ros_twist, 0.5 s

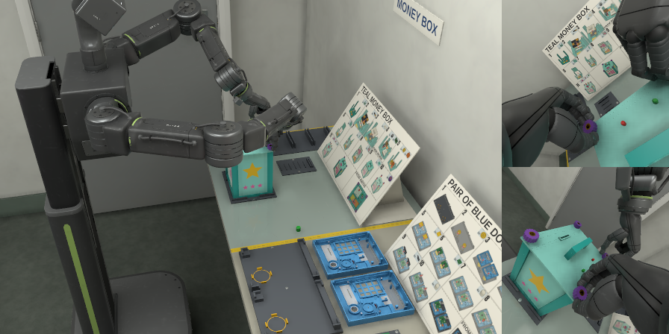R 533 -72 188, 0 0 -100, -21 98 0, 17, tips 12 24 104, 20 54 105, 5 53 105, -8 33 55, -18 33 50. L 531 66 188, 0 0 -100, -100 -7 0, 17, tips 13 -24 104, 21 -53 106, 6 -54 105, -8 -34 55, -18 -33 50. Base. Camera 198 -1426 1092, 16 80 -58, 98 -21 -2

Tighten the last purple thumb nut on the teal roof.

right_twist: {linear: {x: 0.001, y: -0.001, z: 0.000}, angular: {x: -0.01, y: 0.00, z: -1.52}}
right_gripper: {position: 0.000}
right_thumb: {thumb_x: 0.003, thumb_y: 0.019, thumb_z: -0.006}
right_index: {index_x: -0.001, index_y: -0.011, index_z: -0.004}
right_middle: {middle_x: 0.000, middle_y: -0.009, middle_z: -0.004}
right_ring: {ring_x: -0.001, ring_y: 0.000, ring_z: -0.003}
right_little: {little_x: 0.000, little_y: 0.000, little_z: 0.000}
left_twist: {linear: {x: 0.000, y: -0.001, z: 0.000}, angular: {x: 0.00, y: 0.01, z: -1.49}}
left_gripper: {position: 0.000}
left_thumb: {thumb_x: 0.002, thumb_y: -0.024, thumb_z: -0.007}
left_index: {index_x: -0.003, index_y: 0.011, index_z: -0.005}
left_middle: {middle_x: -0.002, middle_y: 0.010, middle_z: -0.005}
left_ring: {ring_x: 0.000, ring_y: 0.000, ring_z: -0.004}
left_little: {little_x: 0.002, little_y: 0.001, little_z: -0.003}
cmd_vel: {linear: {x: 0.000, y: 0.000}, angular: {z: 0.000}}
